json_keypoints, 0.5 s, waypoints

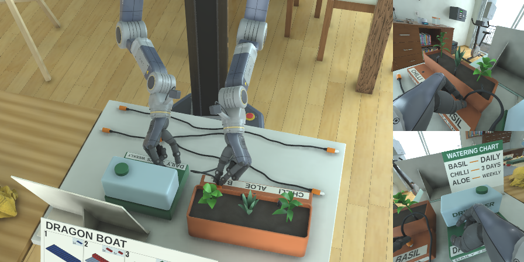R 661 -83 845, 51 51 -70, 71 -70 0, 12, tips 15 28 124, 15 66 125, 7 43 74, -10 41 66, -22 40 59. L 720 61 844, 51 -51 -69, -70 -71 0, 0, tips 18 -35 127, 17 -50 125, 6 -45 65, -10 -42 58, -22 -41 53. Base. Camera 1593 76 2045, -66 -6 -75, -4 100 -5
{"right": {"points": [600.4, -144.1, 929.0, 649.7, -71.6, 845.4, 672.6, -94.3, 845.5], "thumb": [15.1, 27.5, 124.3], "index": [15.4, 66.5, 125.1], "middle": [6.6, 43.2, 73.7], "ring": [-9.7, 40.5, 65.6], "little": [-21.9, 39.9, 58.8]}, "left": {"points": [658.3, 122.7, 927.0, 712.6, 54.1, 844.3, 726.7, 68.3, 844.2], "thumb": [18.1, -34.7, 126.5], "index": [16.9, -50.4, 125.2], "middle": [6.2, -44.6, 64.8], "ring": [-9.8, -42.4, 58.2], "little": [-21.8, -41.2, 52.7]}, "base": [0.0, 0.0, 0.000]}

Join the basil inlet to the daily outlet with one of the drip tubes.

{"right": {"points": [596.9, -149.4, 925.4, 646.1, -76.9, 841.8, 669.1, -99.6, 841.9], "thumb": [15.1, 27.7, 124.3], "index": [14.9, 66.1, 125.2], "middle": [6.6, 43.4, 73.4], "ring": [-9.8, 39.8, 65.4], "little": [-21.4, 39.4, 59.3]}, "left": {"points": [658.4, 122.9, 924.7, 712.6, 54.5, 841.7, 726.7, 68.7, 841.7], "thumb": [16.1, -50.8, 122.2], "index": [18.6, -40.1, 121.4], "middle": [6.2, -44.6, 65.4], "ring": [-9.9, -42.0, 58.6], "little": [-21.7, -40.8, 53.2]}}
